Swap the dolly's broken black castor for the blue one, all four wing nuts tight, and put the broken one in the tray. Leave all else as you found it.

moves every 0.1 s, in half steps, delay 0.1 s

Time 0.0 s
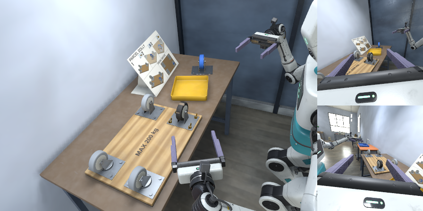C539 R591653515425507435435504576128e672714541 L507655391499507600600497501128e577681317

hold
R500496500 L500496500
R500486500e500486500 L500486500e500486500
R500472500e500470498 L500472500e500470500
R500460500e500460500 L500458500e500458500
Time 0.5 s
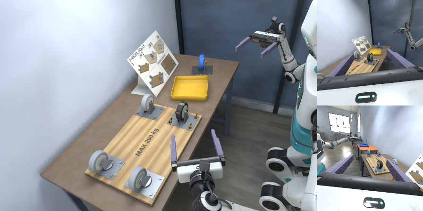C539 R591650515425507435435504576128e672713541 L507653391499507600600497501128e577680317

R500450500e499452506 L500450500e498454500
R500448500e498450508 L500448500e498452500
R500454500e500456502 L500456500e500456500
R500460500e500460498 L500460500e500460500
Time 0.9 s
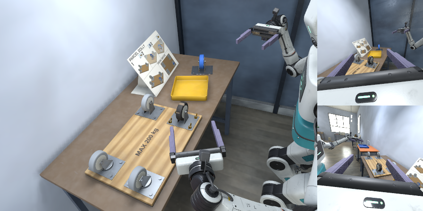C539 R591640515425507435435504576128e672703542 L508642391499507600600497501128e576670317

R500462500e500462498 L500462500e500460500
R500462500e500462498 L500462500e500462500
R500460500e500460500 L500460500e500460500
R500460500e500460500 L500460500e500460500
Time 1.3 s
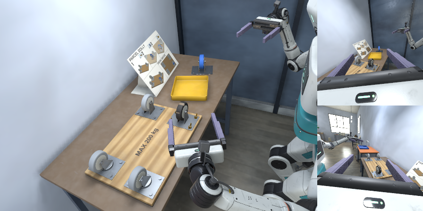C539 R591631515425507435435504576128e672694542 L507633391499507600600497501128e576661317

R500460500e500460500 L500460500e500460500
R500460500e500462498 L500462500e500460500
R500466500e501464494 L500466500e502464500
R500478500e502474490 L500476500e502472500
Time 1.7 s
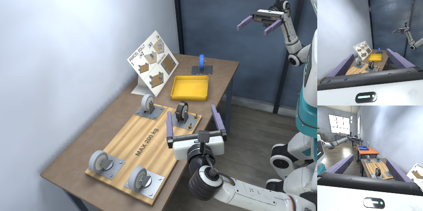C539 R591622515425507435435504576128e672685542 L507625391499507600600497501128e576652317

R500490500e502488492
hold
hold
hold
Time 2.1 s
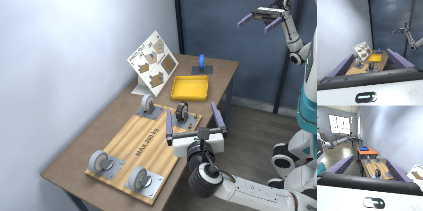C539 R591620515425507435435504576128e672682540 L507623391499507600600497501128e577648317

hold
B500500501
B504500507
B510500519
L498500500 B517501534
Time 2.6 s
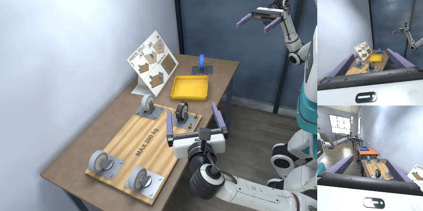C539 R589620514426507433434504575128e671682541 L507622389497507600600497503128e577649317

R496502499 L499502498 B524501547
R497500497 B529501557
B533502565
L500500498 B536502570
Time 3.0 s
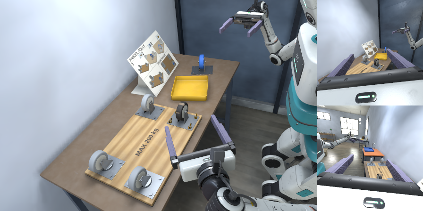C539 R566620507437507423423504564128e647682546 L505623371482507598598497518128e584649311

B537502573
B536503572
B534503568
B531502562
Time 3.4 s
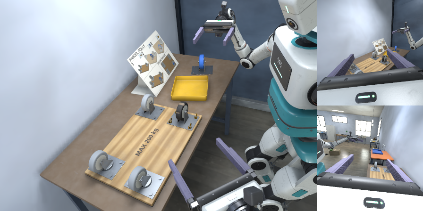C539 R536620491455507411411504545128e606681546 L505623345461507592592497539128e596649303

B527501554
L500498502 B521501542
B514501529
L501498502 B508500516
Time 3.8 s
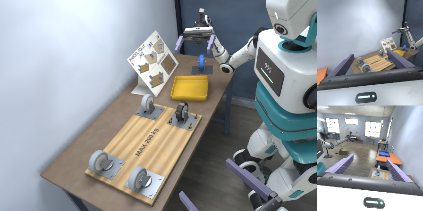C539 R517620476469507405405504531128e575681541 L509623327448507585585497553128e606649299

R503500503 L501498504
R501500504
hold
hold
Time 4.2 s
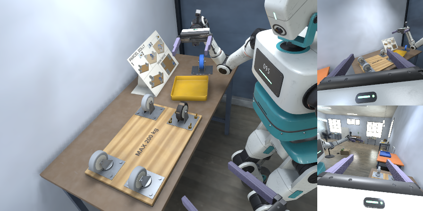C539 R516620475471507405405504530128e570682539 L510623326446507584584497554128e608649299

hold
hold
hold
R509486480510508494460
R518474461522518487460
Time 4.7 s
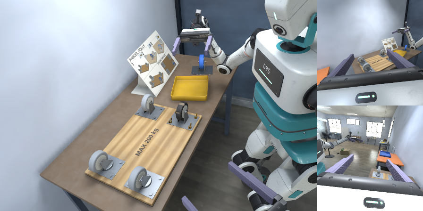C539 R515620474470508405405505530128e570682539 L510623325446507584584497554128e608649299

R522472454527522484460
R520476453527520484500
R520478453527520484460e480352571
R518488463524518486460e492356556
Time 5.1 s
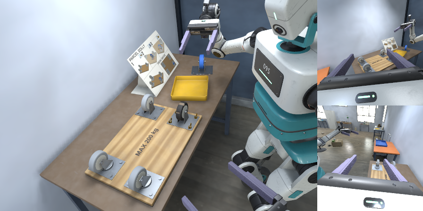C539 R520614464458531415412508546093e566662554 L510623325446507584584497554128e608649299

R512502476522514487460e482396522
R507508479520510486466e450432485
R505508479522508487500e425446461
R506516477526508486500e417448446
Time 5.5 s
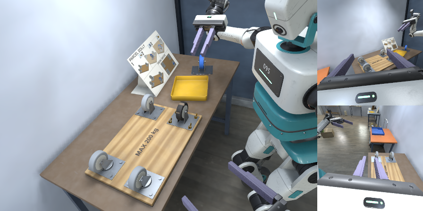C539 R522614458454550427418508557031e560637560 L510623325446507584584497554128e608649299

R504544476538510481500e416436433
R499574479550510473500e424436427 Le500500500
R490602491552506472500e443462438
R483620504550500473500e472476464
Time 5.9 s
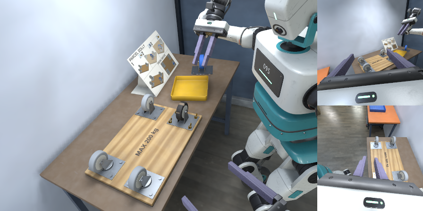C539 R522626454460577450424503564031e542624546 L510623325446507584584497554128e608649299

R478626513544494474500e486496482
R474624520537490476500e489520487
R472624522530488479500e494526492
R473620524528488480500e495526495
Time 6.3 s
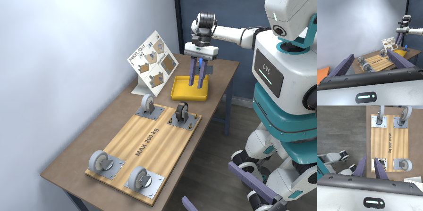C539 R517654457480595476420498561031e537623540 L510623325446507584584497554128e608649299

R475614525525488482500
R476604523522488485500
R477586519519492488500
R482566516515494489500
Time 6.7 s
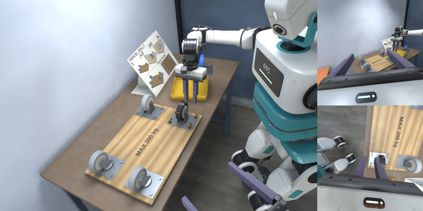C539 R511678462495600493415499553031e535630537 L510623325446507584584497554128e608648299

R489546512510494492500
R492530506507496496500
R495514503
hold
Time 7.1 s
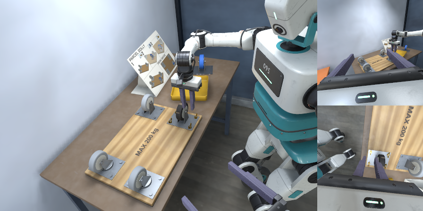C539 R509687464501600500413500550031e533634534 L510623325446507584584497554128e608648299

hold
hold
hold
R501522502500500500484
R501548504
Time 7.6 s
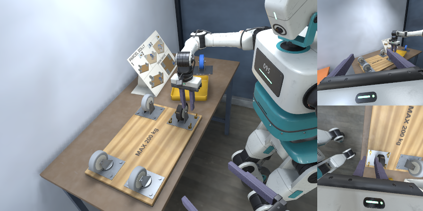C539 R509687464500600500413500550031e533635534 L510623325446507584584497554128e608648299

R500568506
R500578506500498502500
R501582504
R500578500
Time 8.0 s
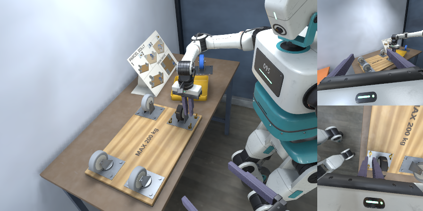C539 R509701466500600500413500550015e535641535 L510623325446507584584497554128e608648299

R500568500
R500556500
R500542500
R500530500
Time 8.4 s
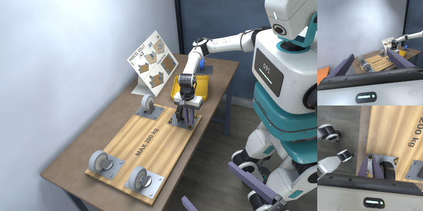C539 R509716466500600500413500549015e537647535 L510623325446507584584497554128e608648299

R500514500
hold
hold
R500500500500500500484
hold
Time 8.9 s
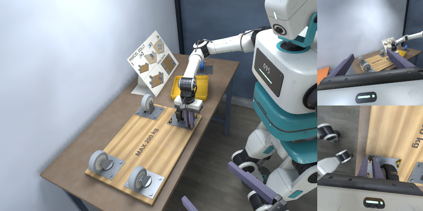C539 R509720466500600500413500549015e538649535 L510623325446507584584497554128e608648299

hold
hold
R500500498500494500500
R500500498500458500500
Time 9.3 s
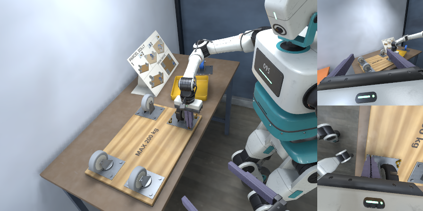C539 R509720466499600500413499549002e538649535 L510623325446507584584497554128e608648299

R500500498500418500500
R500500498500400498500
R500500498500398498500
R502500499500398500500
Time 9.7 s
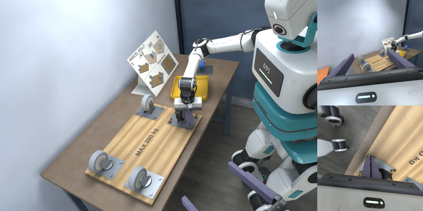C539 R509720466500600500400500502002e537647535 L510623325446507584584497554128e608648299

R502500499500404500500
R502500499500440500500
R502500499500478500500
hold
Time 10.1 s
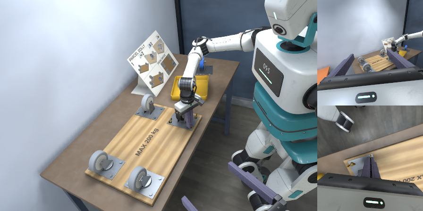C539 R509720466499600500418499442002e536645535 L510623325446507584584497554128e608648299

hold
R502500499500500498510
hold
hold
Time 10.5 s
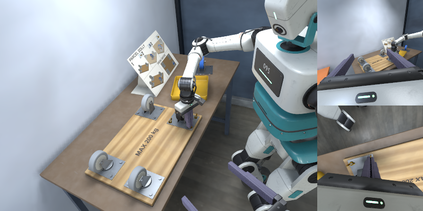C539 R509720466500600500420500440002e536645535 L510623325446507584584497554128e608648299

hold
hold
hold
R500496500
R500482500
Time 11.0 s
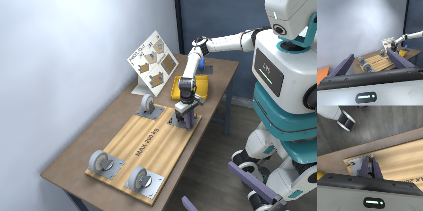C539 R509720466500600500420500440012e536645535 L510623325446507584584497554128e608648299

R502472500500508502500
R507480504501544502500e500490506
R513492507501582502500e504496509
R516498508501598504500
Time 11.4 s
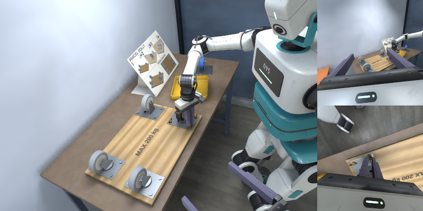C539 R510716466499600500412499453012e536643536 L510623325446507584584497554128e608649299

R516500508500602506500
R516502508499602506500
R515500508499594506500
R509500504499558504500
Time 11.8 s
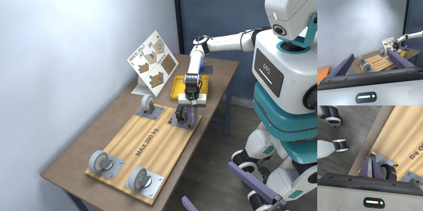C539 R513716468496600502404495526012e538645538 L510623325446507584584497554128e608649299

R504500501500522502500
hold
hold
R494518509500498500487
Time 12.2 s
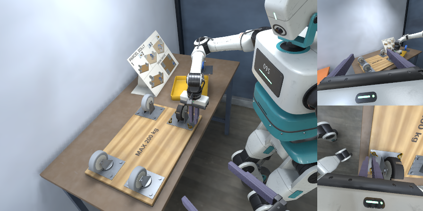C539 R515716468494600503414494551012e539647538 L510623325446507584584497554128e608649299

R483532516
R468522519
R452504511
R452498488
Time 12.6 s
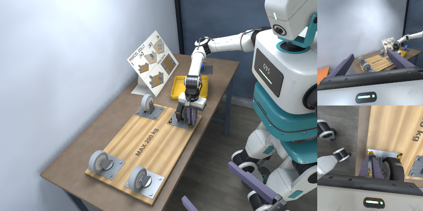C539 R511720471495600503414494550006e540648539 L510623325446507584584497554128e608649299

R460498463
R482498448
R510498445
R539500460500500500500
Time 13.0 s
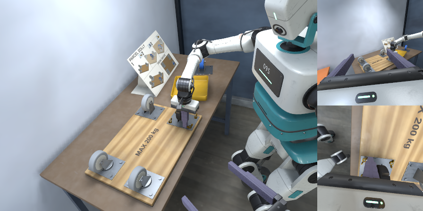C539 R503720465495600503414494550000e535648532 L510623325446507584584497554128e608649299

R555500479
R555500512
R542500537
R517500554
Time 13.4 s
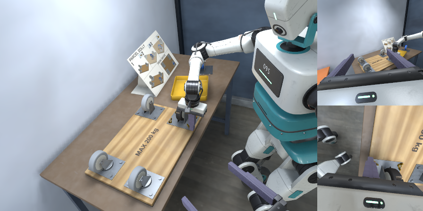C539 R512720461494600503413494550000e535650531 L510623325446507584584497554128e608649299

R490500555
R462500538
R446500519
R445500490
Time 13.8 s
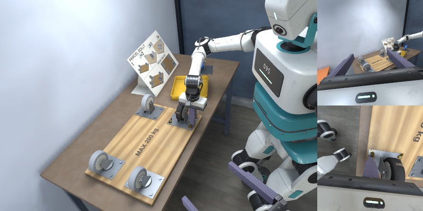C539 R512720471495600502413495550000e540648539 L510623325446507584584497554128e608649299

R458498461
R485498447
R512498443
R538500462
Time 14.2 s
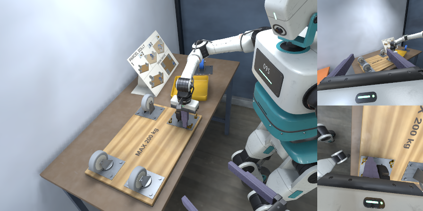C539 R503719465495600503413494550000e535648532 L510623325446507584584497554128e608649299

R554500481
R555500512e513496524
R542500537
R515500553
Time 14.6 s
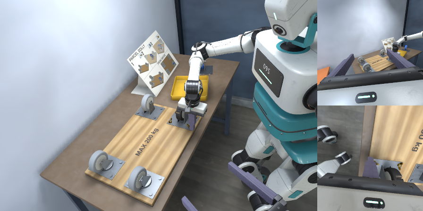C539 R512719461494600503413494550000e535649531 L510623325446507584584497554128e608649299

R488502555
R460500537
R446500519
R445498488
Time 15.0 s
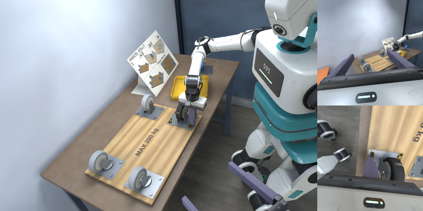C539 R512719471495600502413495550000e540647539 L510623325446507584584497554128e608649299

R458498461
R485498447
R512498443
R538500462
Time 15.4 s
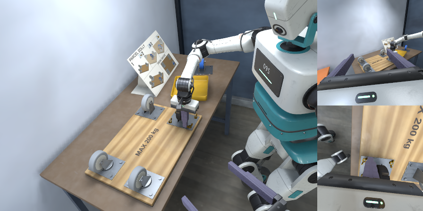C539 R503719465495600503414494550000e535648532 L510623325446507584584497554128e608649299

R556500483
R556500514
R542500539
R515500553
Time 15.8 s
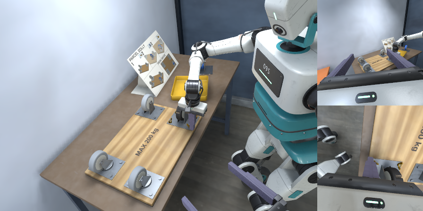C539 R512719461494600503413493550000e535649532 L510623325446507584584497554128e608649299

R486500554
R460500537
R445500515
R446498484
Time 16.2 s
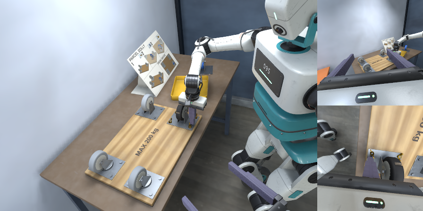C539 R511719471495600503413494550000e540647540 L510623325446507584584497554128e608649299

R460498461
R487498447
R514500444
R540500463
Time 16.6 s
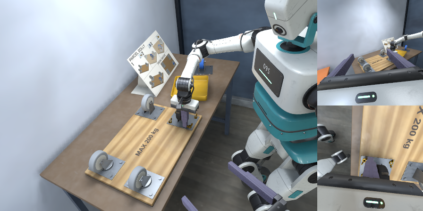C539 R503719465495600503414494550000e535648532 L510623325446507584584497554128e608649299

R556496483
R552482515
R538470536
R519476532
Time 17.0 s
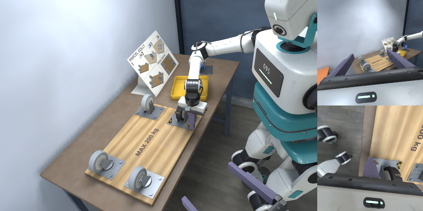C539 R512717461494600503413494550000e535649532 L510623325446507584584497554128e608649299

R505490512
hold
hold
R494500500497534495515e500498502
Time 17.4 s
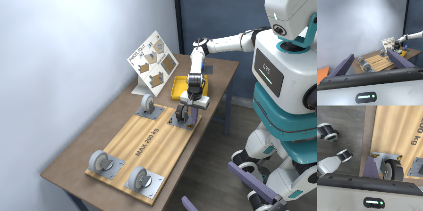C539 R515714465495600503414494550000e537647536 L510623325446507584584497554128e608649299

R487502501492568490500
R481502501494578492500
R481502503499578498500
R481502501500580500500
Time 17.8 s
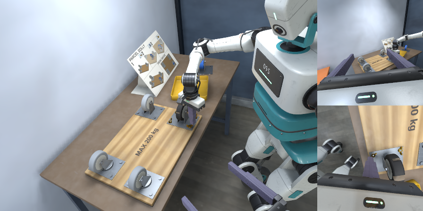C539 R512714465500600500440500580004e537648536 L510623325446507584584497554128e608649299

R483504502500574500500
R489514501500546500500
R496522501
R500520500
